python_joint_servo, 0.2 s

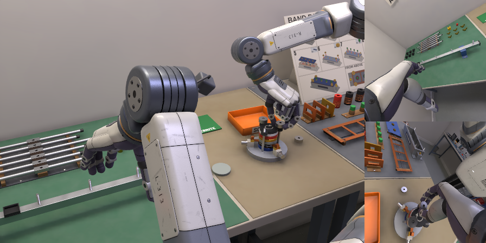R joints 106 17 -113 80 -51 106 34, 484 -106 95, 0 1 -100, -91 -41 -1, 17, tips 17 30 124, 24 62 125, 6 61 125, -10 41 57, -22 41 52. L joints 22 78 18 116 80 -97 21, 438 445 241, 0 0 -100, -100 0 0, 96, tips 15 12 123, 21 -106 124, 4 -106 125, -13 -107 122, -28 -104 102. Torso joints 633. Base. Camera -8 771 665, 61 -62 -50, -72 -70 -1
right.servo_j([1.847, 0.293, -1.966, 1.394, -0.886, 1.853, 0.591])
right.gripper.move(0.017)
right.move_thumb(0.017, 0.030, 0.124)
right.move_index(0.024, 0.062, 0.125)
right.move_middle(0.006, 0.061, 0.125)
right.move_ring(-0.010, 0.041, 0.057)
right.move_little(-0.022, 0.041, 0.052)
left.servo_j([0.377, 1.355, 0.308, 2.017, 1.397, -1.690, 0.374])
left.gripper.move(0.096)
left.move_thumb(0.015, 0.012, 0.123)
left.move_index(0.021, -0.106, 0.124)
left.move_middle(0.004, -0.106, 0.125)
left.move_ring(-0.013, -0.107, 0.122)
left.move_little(-0.028, -0.104, 0.102)
torso.move(0.633)
base.move(0.000, 0.000, 0.000)

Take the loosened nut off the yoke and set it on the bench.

right.servo_j([1.923, 0.226, -2.035, 1.503, -1.047, 1.861, 0.209])
right.gripper.move(0.002)
right.move_thumb(0.016, 0.044, 0.120)
right.move_index(0.023, 0.055, 0.123)
right.move_middle(0.006, 0.056, 0.123)
right.move_ring(-0.011, 0.042, 0.057)
right.move_little(-0.021, 0.042, 0.051)
left.servo_j([0.376, 1.354, 0.311, 2.019, 1.396, -1.692, 0.375])
